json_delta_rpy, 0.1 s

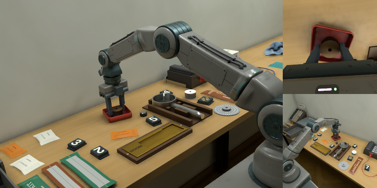R 749 35 29, 1 -1 -100, 0 -100 1, 49. Camera -254 667 571, 74 -56 -38, -63 -77 -8

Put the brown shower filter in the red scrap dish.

{"arm": {"position": {"x": 0.1, "y": 0.1, "z": -0.3}, "grip": 0.55}}
